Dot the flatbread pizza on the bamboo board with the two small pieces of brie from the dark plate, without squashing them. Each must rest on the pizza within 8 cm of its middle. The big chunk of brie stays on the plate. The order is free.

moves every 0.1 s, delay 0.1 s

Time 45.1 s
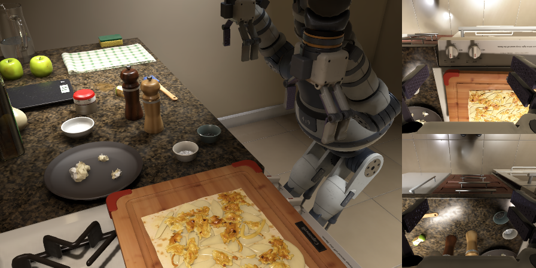C532 R523592499500600500540500408120e527565559 L549592401500600500540500408120e570566457

hold
R500500501 L496501502
R499500503 L489504506500499500491
R497500506 L479507513500498501500
R495500509 L468510519500496502483
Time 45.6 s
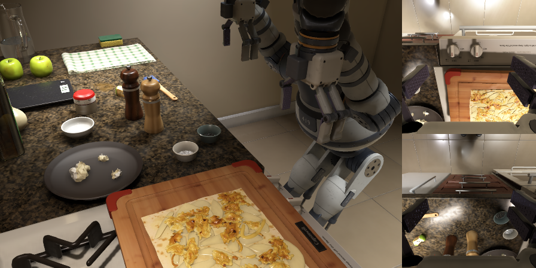C532 R523592499500600500540500408120e527565559 L546593403500600500541500409119e569566457

R494500513 L459513524499495502500
R494500515 L455515527499495502492
R494500515 L452517529500495503500
R493500515 L452517529500495503493
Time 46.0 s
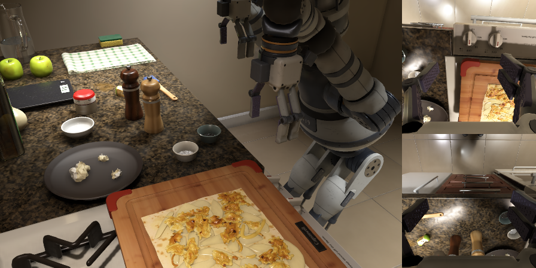C532 R520592504500600500540500408120e525565564 L530598412498600499547500412094e564570464

R494500514 L452519528500494503500e483517512
R494500513e495503511 L452521528500494503500e483518510
R495500511e495504508 L452522528500495503500e485518506
R496500508 L453524528e486519501
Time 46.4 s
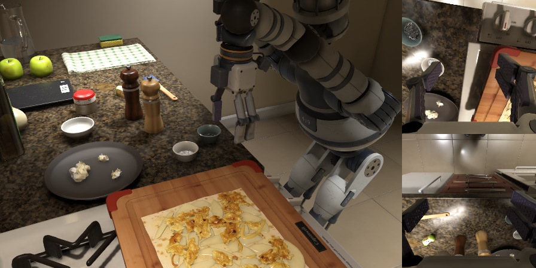C532 R518592510500600500540500408120e524565569 L511606423495600498554501416088e557576468

L456524526500498502500
L460523523500498502500
R500500500 L467520519
L476516513500499502500
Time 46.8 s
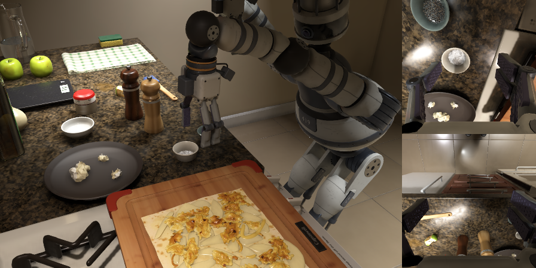C532 R517592511500600500540500408120e523566571 L494615434494600498556501417088e552583467

L486509507
L493503503
hold
hold
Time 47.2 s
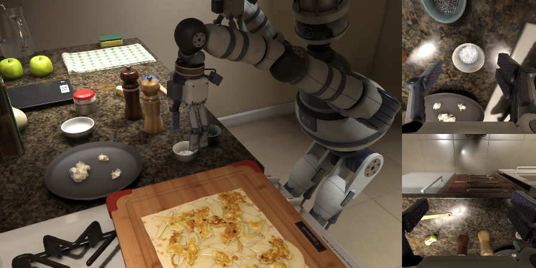C532 R517592511500600500540500408120e523566571 L489619436493600497557502418088e550587464

hold
hold
L500501500500500500497
L499506500501500499500
L499512500501500498496
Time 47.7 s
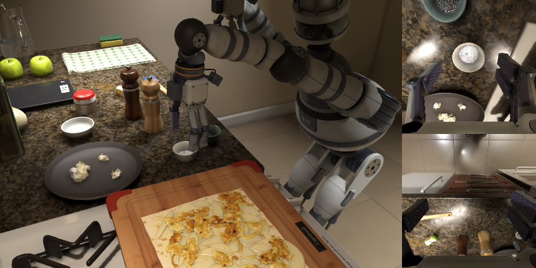C532 R517592511500600500540500408120e523566571 L489619436492600498557502418088e550587464

L499519500501500497500
L499521501
L499519501500500498500
L500513500
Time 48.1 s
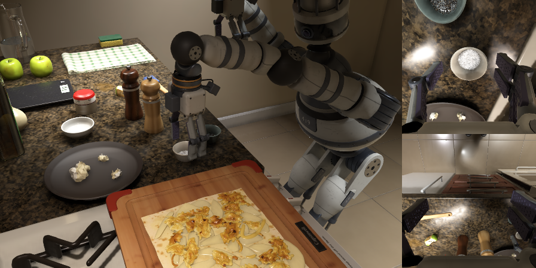C532 R517592511500600500540500408120e523566571 L488626436495600499557502418084e549590465

L500508500500500499500
hold
hold
L500500499500500500474
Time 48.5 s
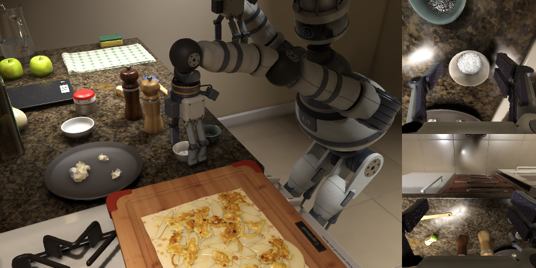C532 R517592511500600500540500408120e523566571 L488629437497600499557501418084e548591467

hold
L500500500
hold
hold
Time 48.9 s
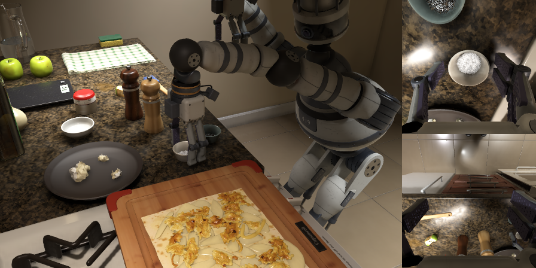C532 R517592511500600500540500408120e523566571 L488629436497600499557501418071e548591467

hold
L501499499
L505498498500499501500e505487504
L511499501500499500500e512477511
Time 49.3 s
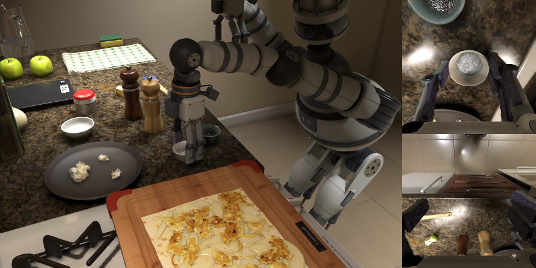C532 R517592511500600500540500408120e523566571 L489629436497600499557501418059e548591467

L518499505e517470518
L522500506e519470520
L521500505e518474516
L517500504500501499515e514482510
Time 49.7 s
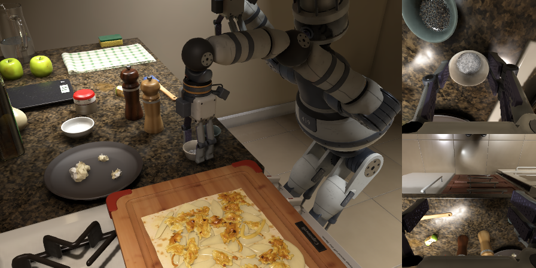C532 R517592511500600500540500408120e523566570 L496629437496600499558502418059e554580473

Le508492504
L504499500
L501500500500500500500
L500499500
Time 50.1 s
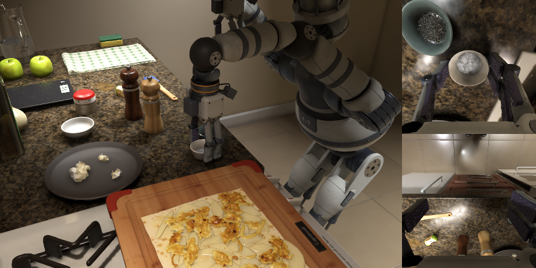C532 R517592511500600500540500408120e523566571 L499629438497600499557501418070e558576475

hold
hold
hold
L500493500
L500485500e504495491
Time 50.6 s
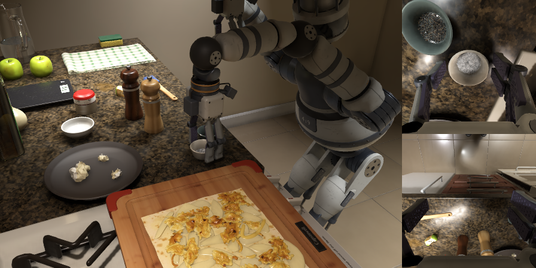C532 R517592511500600500540500408120e523566571 L499629438497600499557501418075e558576475

L496476498499500501500e504495486
L490472495498501503490
L481476492494504507500
L473484489491507510481
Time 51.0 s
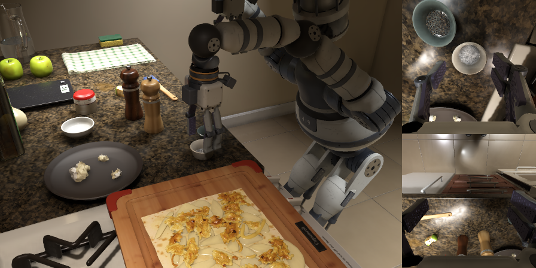C532 R517592511500600500540500408120e523566571 L497620438495600498556501417075e559574471

L468489487489508513500
L466491485489508513491
L464492485489508514500
L463495485489508514495
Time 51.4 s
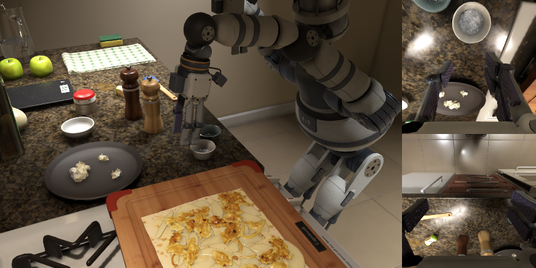C532 R517592511500600500540500408120e523566571 L486615433480597486548497412048e557577468

L462499485488508514500
L460503484488509514500
L458506483488509514500
L457509483489508514496
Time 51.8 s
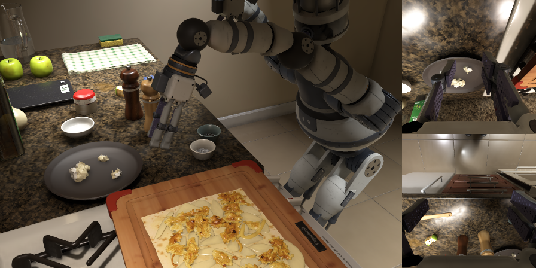C532 R517592511500600500540500408120e523566571 L472614427461589475539491408043e554580466

L459510484489507514500
L464510486490507512500
L471509489492506510500
L479507492495504507500
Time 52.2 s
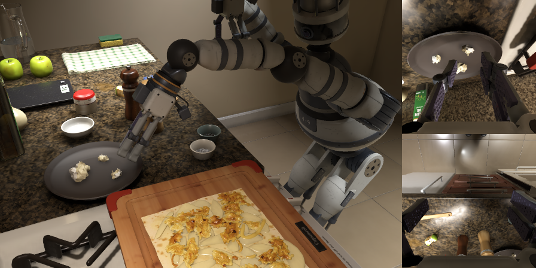C532 R517592511500600500540500408120e523566571 L456618421445577468532484406039e550588462

L489503496497502504500
L495501498
hold
hold
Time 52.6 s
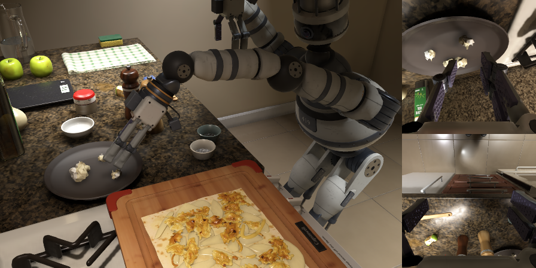C532 R517592511500600500540500408120e523566571 L451619419439572467529481406039e548592460

hold
L499506500500499500500
L499513499500498499500
L498520498
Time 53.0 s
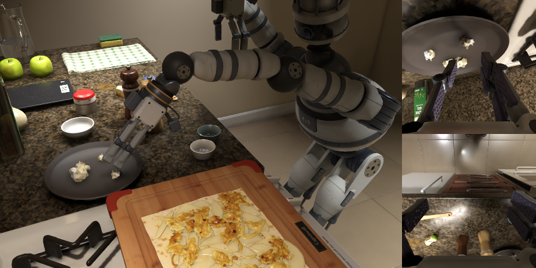C532 R517592511500600500540500408120e523566571 L451620418439572466530481406039e548592460

L498521498501499498500
L499519499
L500514500
L500508501500500499500
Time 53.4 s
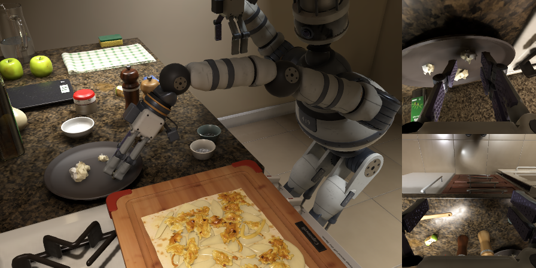C532 R517592511500600500540500408120e523566571 L450628418441573466531481407039e547595460

L501506501
L504506500501502497500
L507506501502504495500
L511506503503507493500
